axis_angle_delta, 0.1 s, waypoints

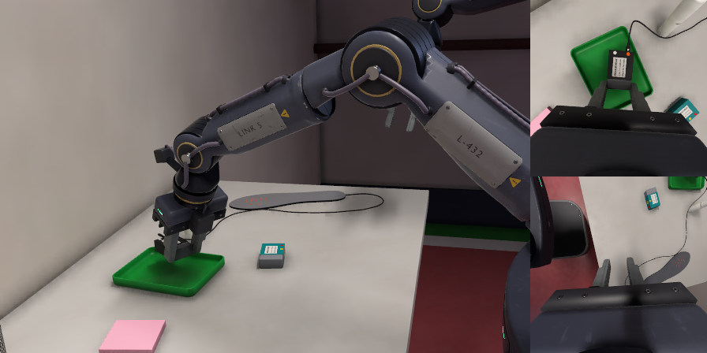R 380 -221 974, 21 31 -93, 98 -1 21, 30. L 692 89 817, 37 -21 -91, -50 -86 0, 41. Camera 197 892 1241, 37 -88 -31, -93 -37 -6

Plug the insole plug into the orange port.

right position: 0.0 0.0 0.0
left position: 0.0 0.1 -0.2; rotation: -0.34 -0.59 -0.73 0.1; gripper: 3.2
